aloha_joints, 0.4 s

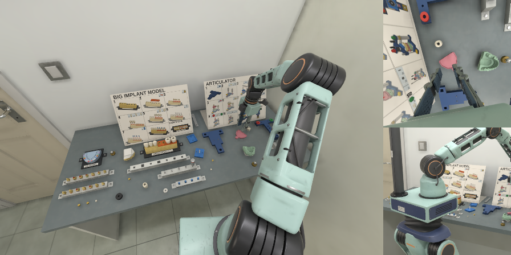R joints 31 56 21 76 -22 52 -114, 602 -183 85, 0 0 -100, -94 -33 0, 35. Torso joints 407. Base. Camera 0 133 741, 67 -2 -74, -3 -100 0
[0.534, 0.977, 0.370, 1.332, -0.386, 0.904, -1.985, 0.25, 0.407, 0.000, 0.000, 0.000]

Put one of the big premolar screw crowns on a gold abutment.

[0.534, 0.976, 0.369, 1.333, -0.386, 0.904, -1.984, 0.25, 0.407, 0.007, -0.049, -0.003]
